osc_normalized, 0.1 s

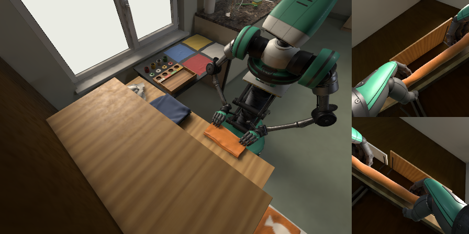R 441 -75 -3, 94 17 -30, 29 8 95, 40, tips 15 19 124, 21 73 125, 4 74 125, -12 74 122, -28 74 109. L 445 110 -6, 94 -17 -31, -29 10 -95, 41, tips 15 -19 124, 21 -75 125, 4 -76 125, -12 -75 122, -27 -73 109. Base. Camera 1031 156 949, -39 -43 -81, -68 73 -6

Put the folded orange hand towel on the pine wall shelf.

[-0.002, 0.001, 0.010, 0.000, 0.000, 0.000, 0.33, 0.000, 0.006, 0.000, 0.000, -0.008, 0.000, 0.000, -0.009, 0.000, 0.000, -0.009, 0.000, 0.000, -0.011, 0.000, 0.000, -0.001, 0.007, -0.003, -0.006, 0.000, 0.29, 0.000, -0.007, 0.000, 0.000, 0.007, 0.000, 0.000, 0.006, 0.000, 0.000, 0.011, 0.000, 0.000, 0.010, 0.000, 0.000, 0.000, 0.000]
